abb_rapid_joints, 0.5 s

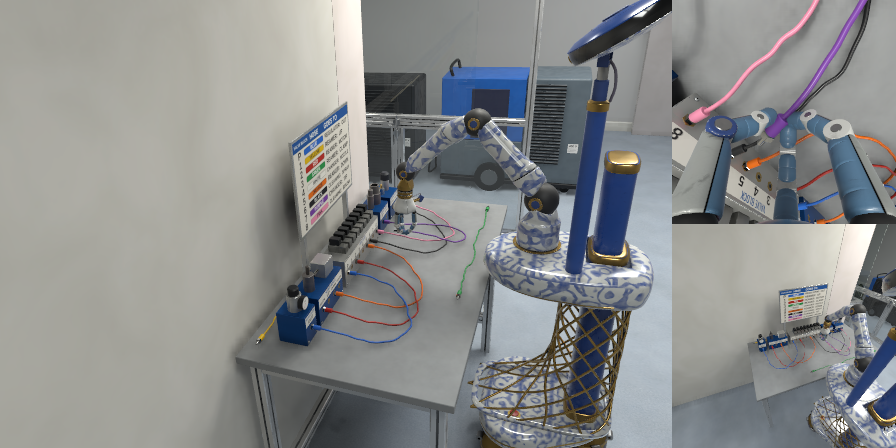R joints 19 40 14 96 -10 43 -120, 559 -66 912, 4 3 -100, -50 87 0, 7, tips 0 -17 147, 8 7 145, -2 7 142. Torso joints 569. Base. Camera 43 1792 1928, 36 -82 -45, -93 -37 -7
MoveAbsJ [18.5,40.0,13.8,96.0,-10.4,43.3,-120.4], vmax, fine, tool0;
g_MoveTo 7.0;
Set_thumb [0.0,-16.8,146.6];
Set_index [8.3,6.8,145.2];
Set_middle [-2.1,6.6,141.7];
Set_torso [569.4];
Set_base [0.0,0.0,0.0];

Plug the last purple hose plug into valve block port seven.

MoveAbsJ [12.4,46.7,7.4,87.0,-7.1,42.8,-101.0], vmax, fine, tool0;
g_MoveTo 31.6;
Set_thumb [0.0,15.3,125.0];
Set_index [-25.9,-14.5,112.4];
Set_middle [22.7,-13.5,115.8];
